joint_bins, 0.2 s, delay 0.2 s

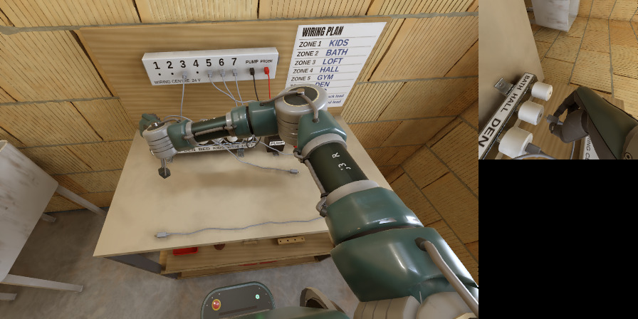R joints 87 6 -104 88 18 -57 21, 640 174 150, 81 -27 -53, 31 95 -2, 4, tips 16 31 124, 16 56 126, 7 45 64, -10 42 58, -22 41 52. Torso joints 753. Base. Head -9 52. Camera 129 -12 587, 60 -9 -79, -15 -99 0

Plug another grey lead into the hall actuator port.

126 128 127 127 125 129 129 0 128 128 128 128 128 128 128 128 128 128 128 128 128 128 128 128 128 128 128 128 128
